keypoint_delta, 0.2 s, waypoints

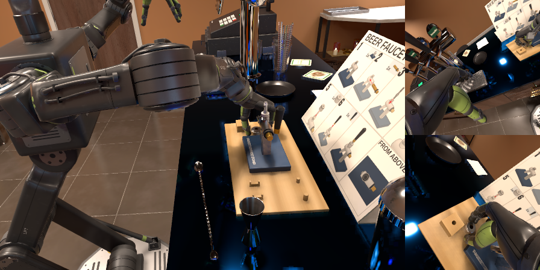R 124 430 707, 0 100 0, 91 0 42, 36, tips 15 21 125, 23 72 125, 6 72 125, -10 40 66, -21 39 60. L -152 156 1000, 0 100 0, -99 0 -14, 96, tips 15 12 123, 21 -106 124, 4 -106 125, -13 -107 122, -28 -104 102. Base. Camera 1406, -4 53 85, 100 8 0

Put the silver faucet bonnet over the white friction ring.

R501501500494500499503500503t500500500i500500500m500500500r500500500l500500500 L500500500m500500500 B500500500
